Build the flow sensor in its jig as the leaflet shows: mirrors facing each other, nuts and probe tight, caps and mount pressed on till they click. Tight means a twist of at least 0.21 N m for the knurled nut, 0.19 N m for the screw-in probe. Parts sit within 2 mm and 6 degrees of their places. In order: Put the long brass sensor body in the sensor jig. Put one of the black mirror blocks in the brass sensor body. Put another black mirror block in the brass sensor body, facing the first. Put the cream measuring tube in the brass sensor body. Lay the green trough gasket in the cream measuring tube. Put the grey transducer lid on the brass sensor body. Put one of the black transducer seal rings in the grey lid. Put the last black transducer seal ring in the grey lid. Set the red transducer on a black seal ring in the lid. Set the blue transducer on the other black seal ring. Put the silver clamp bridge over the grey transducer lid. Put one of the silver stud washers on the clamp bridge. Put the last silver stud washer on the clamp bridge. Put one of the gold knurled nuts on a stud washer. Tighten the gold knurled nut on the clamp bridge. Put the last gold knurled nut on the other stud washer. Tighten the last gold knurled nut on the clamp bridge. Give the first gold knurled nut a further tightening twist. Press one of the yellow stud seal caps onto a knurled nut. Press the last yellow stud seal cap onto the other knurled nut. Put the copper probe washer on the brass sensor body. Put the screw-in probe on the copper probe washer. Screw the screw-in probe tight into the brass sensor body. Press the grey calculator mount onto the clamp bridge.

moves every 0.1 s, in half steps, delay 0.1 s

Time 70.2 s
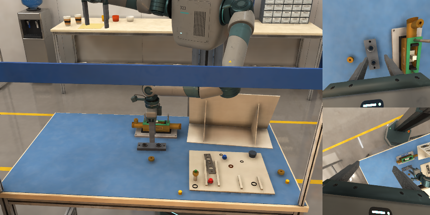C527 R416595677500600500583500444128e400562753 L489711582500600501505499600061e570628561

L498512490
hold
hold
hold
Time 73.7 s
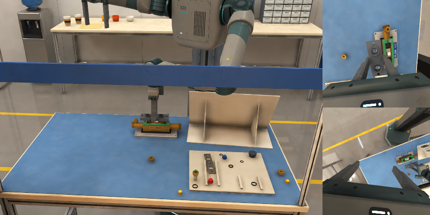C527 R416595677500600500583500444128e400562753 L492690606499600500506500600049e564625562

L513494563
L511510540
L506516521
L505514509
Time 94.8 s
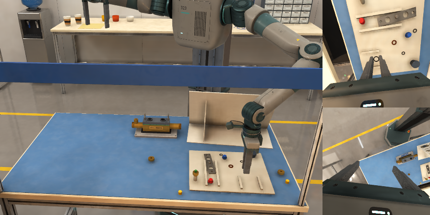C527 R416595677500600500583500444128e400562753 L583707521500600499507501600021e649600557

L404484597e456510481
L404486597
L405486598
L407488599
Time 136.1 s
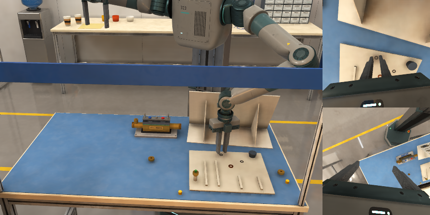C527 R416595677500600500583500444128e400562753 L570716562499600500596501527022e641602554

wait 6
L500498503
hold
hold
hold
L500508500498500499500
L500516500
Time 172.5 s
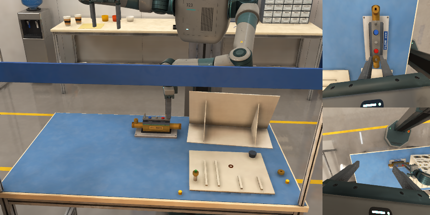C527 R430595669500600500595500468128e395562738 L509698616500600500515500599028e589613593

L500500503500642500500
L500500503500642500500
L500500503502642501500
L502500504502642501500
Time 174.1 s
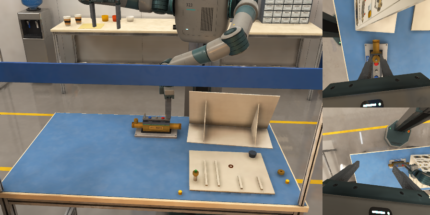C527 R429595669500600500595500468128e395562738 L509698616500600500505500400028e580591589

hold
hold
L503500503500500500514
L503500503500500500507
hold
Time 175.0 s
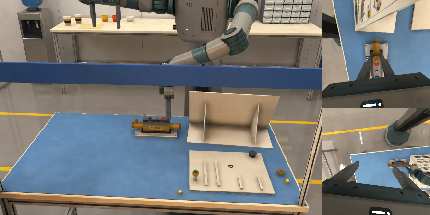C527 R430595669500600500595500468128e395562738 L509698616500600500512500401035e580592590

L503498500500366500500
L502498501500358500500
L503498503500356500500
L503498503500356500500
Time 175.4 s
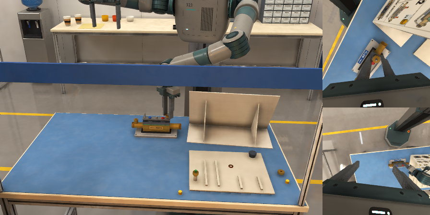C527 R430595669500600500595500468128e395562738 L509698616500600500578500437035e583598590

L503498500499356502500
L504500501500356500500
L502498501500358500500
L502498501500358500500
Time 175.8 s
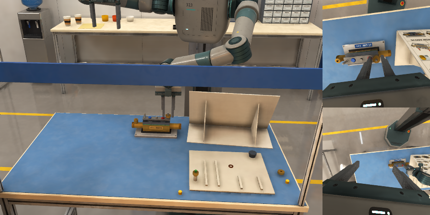C527 R430595669500600500595500468128e395562738 L509698616500600500598500518035e586604591

L502498501500356500500e509534508
L504500501500356500500
L504498501500356500500
L503498503498356499500
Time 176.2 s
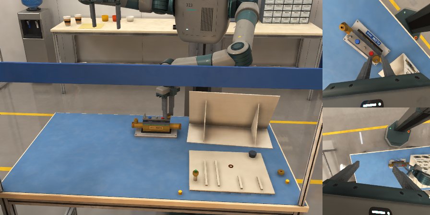C527 R429595669500600500595500468128e395562738 L509698616500600501552499586035e588610592

L502498501498356499500
L502500501498356499500
L503500500499358502500
L503498500499358502500
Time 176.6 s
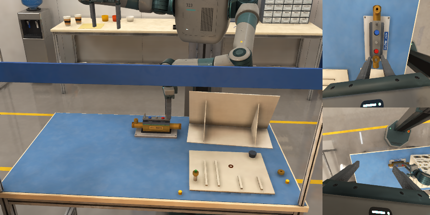C527 R430595669500600500595500468128e395562738 L509698616501600501470500595035e590618595

L504498501499356502500
L503498503500356500500
L503500503500356500500
L502498501498358499500
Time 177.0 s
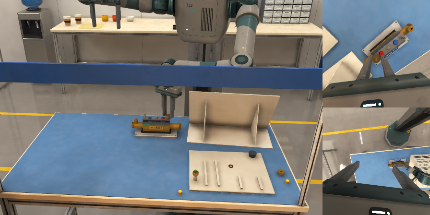C527 R430595669500600500595500468128e395562738 L509698616500600500408500540035e593627599

L502498501498358499500
L502498501498356499500
L504500501500356500500
L504500501500382500500
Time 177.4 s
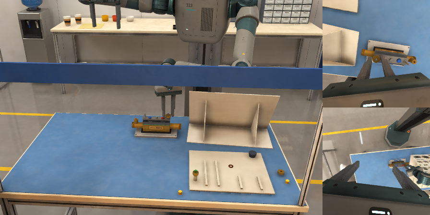C527 R429595669500600500595500468128e395562738 L509698616500600500409500458035e593636605

L504498501500428500500
L502498501498468499488
hold
hold
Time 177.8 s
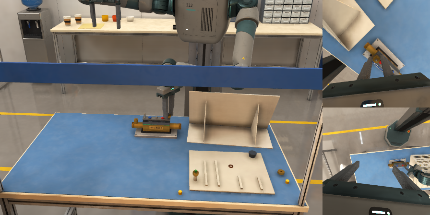C527 R430595669500600500595500468128e395562738 L509698616500600500435500424028e593640608

hold
L500498503500528500493
L500498503502574501504
L500498503502618501500
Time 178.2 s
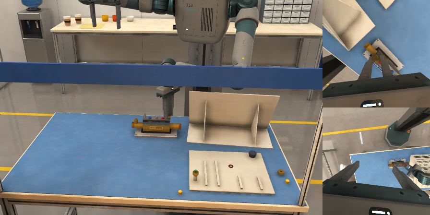C527 R430595669500600500595500468128e395562738 L509698616501600500429500429028e593638606

L500498503502642501500
L502498501502648501500
L502498501500650503500
L502498501500650503500
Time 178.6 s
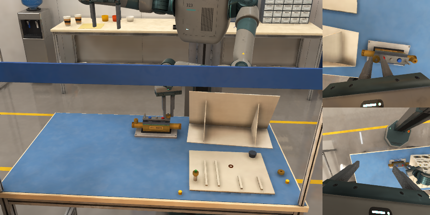C527 R430595669500600500595500468128e395562738 L509698616501600500400501503028e592629600

L502498501499650502500
L502498501499650502500
L502498501500650500500
L502498501500650500500
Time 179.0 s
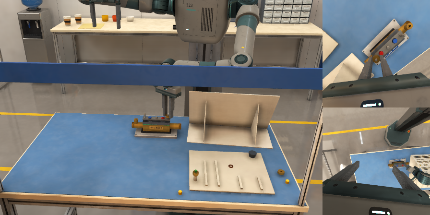C527 R430595669500600500595500468128e395562738 L509698616500600500439500579027e591620595

L502498501500650500500
L503498503502650501500
L503498503500650500500
L503498503500650500500
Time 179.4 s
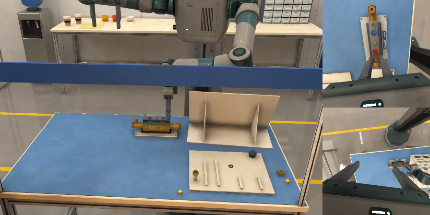C527 R429595669500600500595500468128e395562738 L509698616500600500523500597027e588612592

L503498503500652500500
L503498503500650500500e479452490
L502498501500648500500
L502498501500644500500
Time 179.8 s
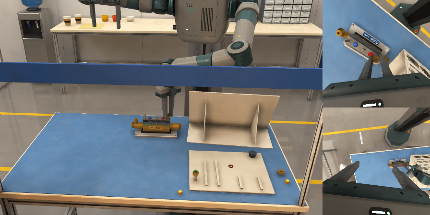C527 R430595669500600500595500468128e395562738 L509698616500600500590500543027e586604591

L502496501500644500500
L502496501500644500500
L502496501500644500500
L502496501500642500500
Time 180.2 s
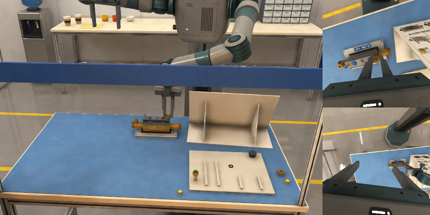C527 R430595669500600500595500468128e395562738 L509698616500600500592500460027e583598590

L502496501500642500500
L502496501500644500500
L502496501499644502500
L502496501499636502500
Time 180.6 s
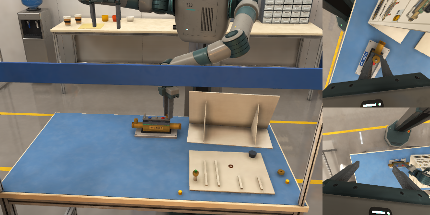C527 R430595669500600500595500468128e395562738 L509698616501600500531500405027e580593590

L502496501500596500500
L502496501500552500500
hold
hold
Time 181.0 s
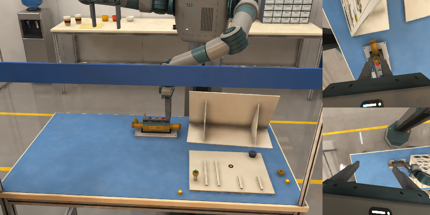C527 R430595669500600500595500468128e395562738 L509698616501600500479500402027e579590590

hold
hold
L502496501499498502514
L502496501499498502507
hold
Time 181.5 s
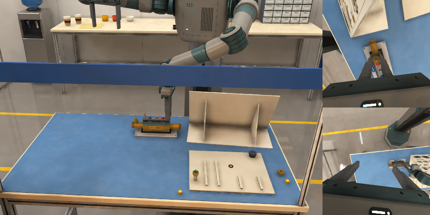C527 R430595669500600500595500468128e395562738 L509698616500600500478500402041e579590590

L503498503500500500500
L504500501500476500500
L504500501502430501500
L504498501500390500500e510522501
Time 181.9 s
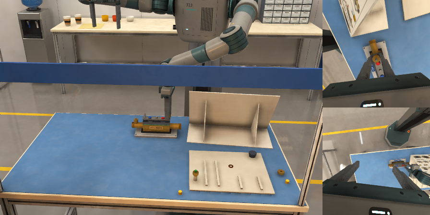C527 R429595669500600500595500468128e395562738 L509698616500600500486500401034e579591589

L503498503500366500500
L503498503500360500500
L502500501500358500500
L502498501500358500500e510528503
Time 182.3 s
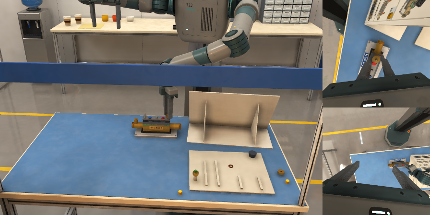C527 R430595669500600500595500468128e395562738 L509698616500600500558500419034e582596590

L502498501500356500500
L503498500500352500500
L504498501500350500500
L503500503500350500500
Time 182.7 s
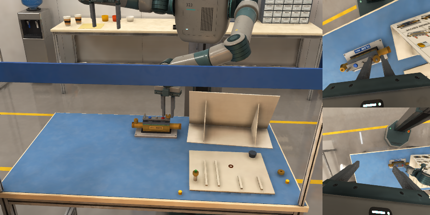C527 R429595669500600500595500468128e395562738 L509698616501600500600500491034e584601590

L503498503499352502500
L502500501499352502500
L503498500500350500500
L502498501500350500500
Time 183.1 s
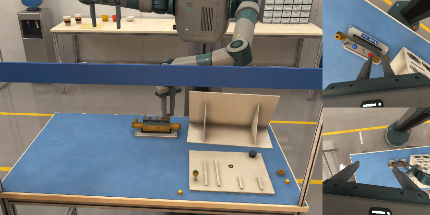C527 R430595669500600500595500468128e395562738 L509698616500600500570500571034e588608592

L503498503500350500500
L503498503500350500500
L503498500498350499500e508542515
L503500500498350499500
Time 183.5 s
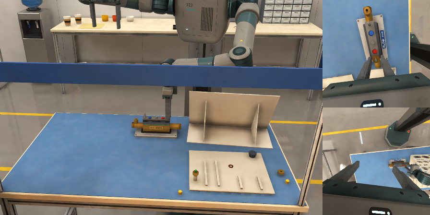C527 R430595669500600500595500468128e395562738 L509698616500600501488499599034e590616594

L503500500498352499500
L502498501500352500500
L503498503499350502500
L503498503500350500500
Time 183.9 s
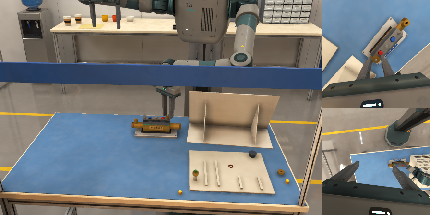C527 R429595669500600500595500468128e395562738 L509698616500600501416500554034e592625598

L503500503498350499500
L503498500498352499500
L502500501498352499500
L503500500498366499500
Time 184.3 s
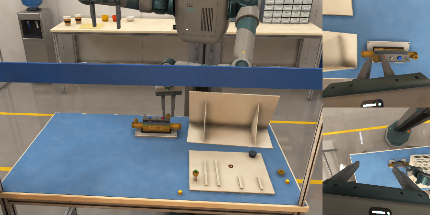C527 R430595669500600500595500468128e395562738 L509698616500600500405500469034e593634604

L503500503500408500500
L503500503500454500488
hold
hold
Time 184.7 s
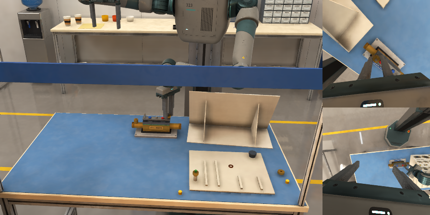C527 R430595669500600500595500468128e395562738 L509698616500600501432501427027e593639607

hold
L502500501499516502494
L502500501499560502500
L502500501499606502500
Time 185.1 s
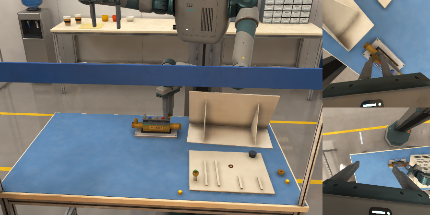C527 R430595669500600500595500468128e395562738 L509698616500600501429501430027e593638606

L502500501499636502500
L502500501499646502500
L502500501499648502500
L502498501500650500500
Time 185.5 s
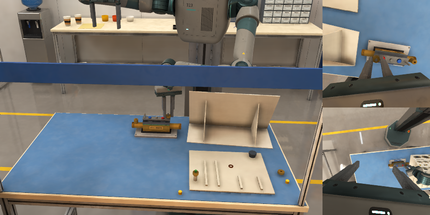C527 R430595669500600500595500468128e395562738 L509698616500600500400500500027e592629600

L502498501500650500500
L502498501500650500500
L502498501500650500500
L502498501500650500500
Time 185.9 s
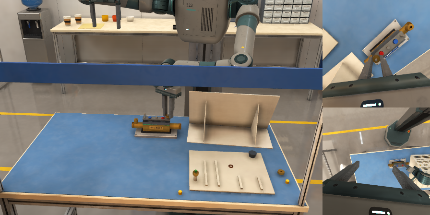C527 R430595669500600500595500468128e395562738 L509698616501600500437500577027e590619595

L502498501502650501500e484448482
L502498501502650501500
L502498501502652501500
L502498501502652501500
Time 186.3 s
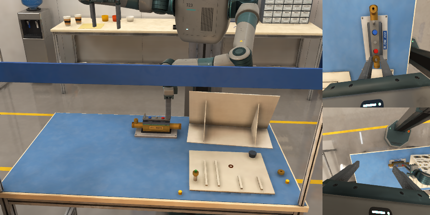C527 R430595669500600500595500468128e395562738 L509698616500600500520500598027e588611592

L500498503500650500500
L500498503500650500500
L500498503500648500500
L502498504500646500500
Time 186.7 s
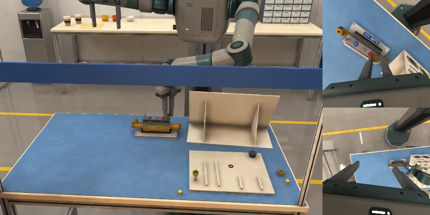C527 R430595669500600500595500468128e395562738 L509698616500600500589500546027e585604591

L503498503500644500500
L503498503500642500500
L503498503500644500500
L503498503500644500500
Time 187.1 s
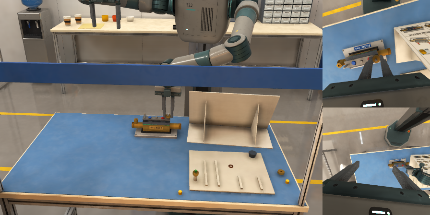C527 R429595669500600500595500468128e395562739 L509698616500600500593500463027e583598590

L503498503500644500500
L503498503500642500500
L503498503500642500500
L503498503500642500500
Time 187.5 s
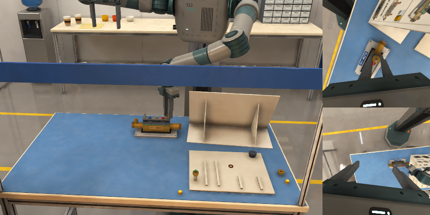C527 R429595669500600500595500468128e395562738 L509698616500600500534500406027e580593589

L503498503500610500500e483474502
L503498503500564500500
hold
hold
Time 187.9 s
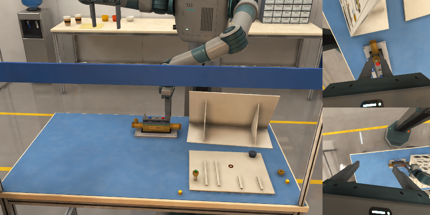C527 R429595669500600500595500468128e395562738 L509698616500600500476500403027e578589590

hold
hold
L503496503500500500514
L503496503500500500507
hold
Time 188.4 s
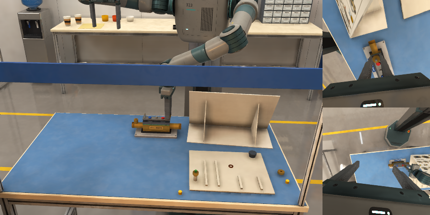C527 R430595669500600500595500468128e395562738 L509698616500600500475500403041e578589590

hold
L503500500500486500500
L503500500500444500500
L503500500500402500500
